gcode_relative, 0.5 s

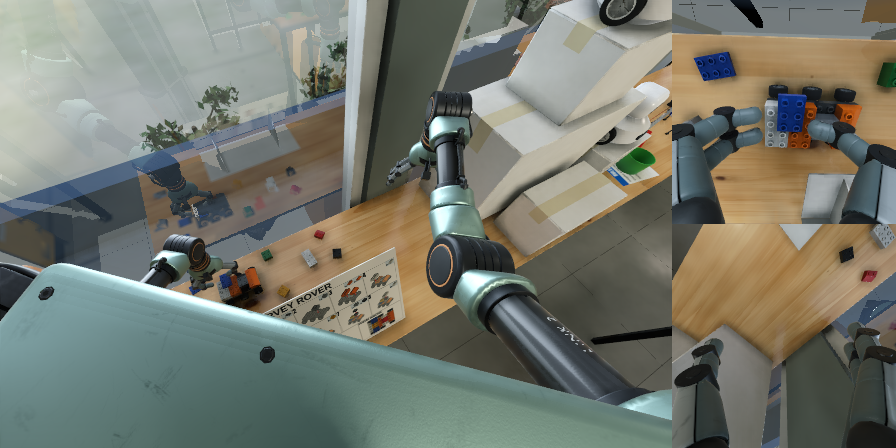R 614 -90 334, 0 0 -100, 0 100 0, 126, tips 0 -75 146, 12 74 147, -12 74 147. L 294 443 79, 1 0 -100, 64 -77 1, 43, tips 0 31 130, 12 -28 130, -12 -28 130. Base. Camera 118 17 928, 47 11 -87, 24 -97 0

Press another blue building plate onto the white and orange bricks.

T2 G91 G1 X-16.4 Y56.5 Z-8.5 A-0.1 B0.0 C-34.5 S44.3
